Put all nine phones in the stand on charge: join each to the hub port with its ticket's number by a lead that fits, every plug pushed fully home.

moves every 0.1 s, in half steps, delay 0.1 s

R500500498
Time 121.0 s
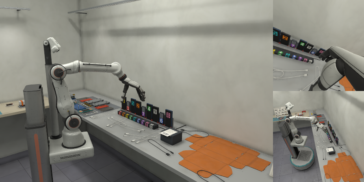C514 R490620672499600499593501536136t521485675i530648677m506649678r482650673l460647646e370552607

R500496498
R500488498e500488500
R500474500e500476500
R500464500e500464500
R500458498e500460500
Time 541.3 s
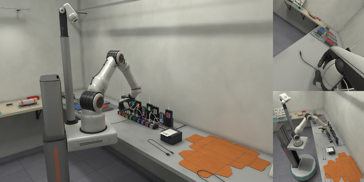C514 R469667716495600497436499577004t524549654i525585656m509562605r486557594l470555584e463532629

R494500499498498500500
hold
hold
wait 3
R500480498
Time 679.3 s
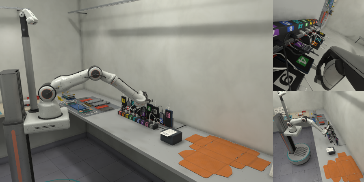C514 R529640736573520565434500575000t523556655i527574657m509563590r486559580l469559573e423561649

R498506498r500502499
R498498498
hold
hold
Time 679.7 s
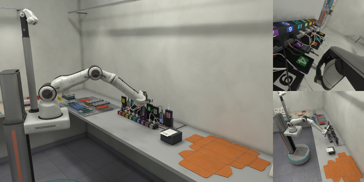C514 R529640736573522565434500575000t523556655i527574657m509564589r486561579l469559572e423560649

R500496498
R500494498
hold
hold
hold
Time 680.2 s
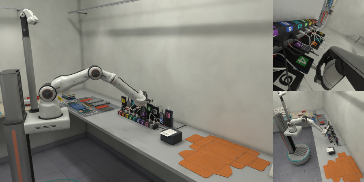C514 R529639736573521565434500575000t524556655i527574657m509564589r486561579l469559572e423560649

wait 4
R497492496
R497490496
hold
hold
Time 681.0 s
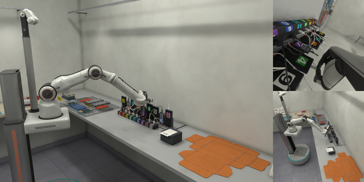C514 R529639736573521565434500575000t525556655i527573657m509564589r486561579l469559572e423559649

R498494498
hold
hold
Rt501514493i502487492
Rt502518490i503483489
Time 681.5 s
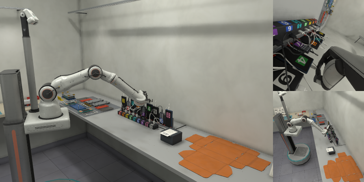C514 R529639736573521565434500575000t525556655i527573657m509564589r486561579l469559572e423559649

hold
Rt501518490i501482488
R498494498
R498492498
